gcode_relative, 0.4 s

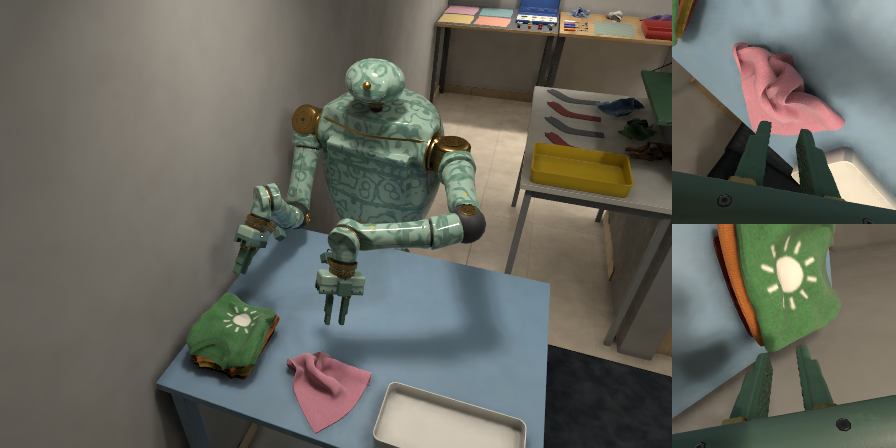R 602 -147 160, 65 -5 -76, 76 13 64, 24. L 625 168 154, 43 7 -90, -65 72 -25, 26. Base. Camera 1334 607 1072, -68 -41 -60, -51 86 -2

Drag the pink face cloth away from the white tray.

T2 G91 G1 X14.2 Y43.3 Z-24.9 A3.9 B5.6 C-13.2 S27.2
